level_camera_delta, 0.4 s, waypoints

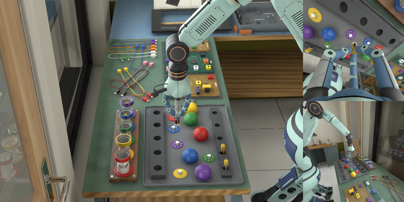R 61 931 1297, 0 100 0, 1 0 100, 10, tips 0 -12 146, 13 7 146, -11 6 146. Base. Camera 1061, -2 56 83, 100 3 0

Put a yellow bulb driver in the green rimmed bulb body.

R350471501500500501490t500506497i491495495m510495494
